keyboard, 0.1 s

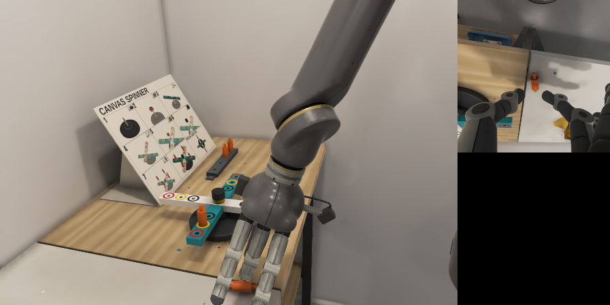R 9 441 549, -34 94 3, -22 -5 -97, 31, tips 0 -28 176, 30 124 157, 0 26 178, -30 122 160. Base. Camera 508, -2 39 92, 100 6 0

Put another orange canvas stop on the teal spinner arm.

> a2 f4 s1 q2 x1
